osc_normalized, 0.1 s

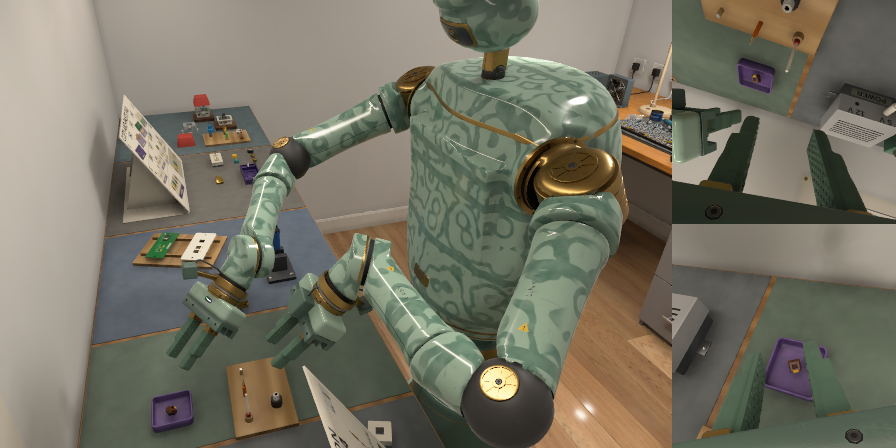R 615 27 918, 69 36 -63, 45 -89 -1, 32. L 462 123 979, 66 -12 -74, 4 99 -12, 40. Base. Camera 557 735 1567, -26 -82 -50, -95 30 0

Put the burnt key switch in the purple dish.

done
